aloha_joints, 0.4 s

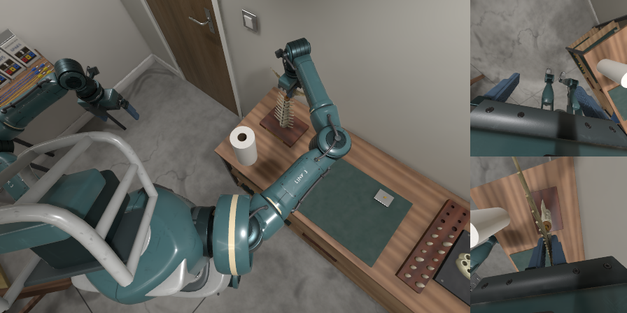R joints 85 48 -77 65 -98 95 -31, 572 -382 292, 4 -1 -100, 74 -67 4, 13. L joints 118 50 -98 106 111 -98 57, 418 214 420, 0 0 -100, 0 -100 0, 110. Torso joints 420. Base. Camera 22 -289 1032, 36 14 -92, 4 -99 -14
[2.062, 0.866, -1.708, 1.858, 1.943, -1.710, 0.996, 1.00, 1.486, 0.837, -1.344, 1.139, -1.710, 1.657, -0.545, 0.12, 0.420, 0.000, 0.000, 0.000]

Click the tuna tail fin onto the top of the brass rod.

[2.062, 0.866, -1.708, 1.857, 1.943, -1.710, 0.996, 1.00, 1.475, 0.790, -1.349, 1.102, -1.727, 1.626, -0.528, 0.00, 0.420, 0.000, 0.000, 0.000]
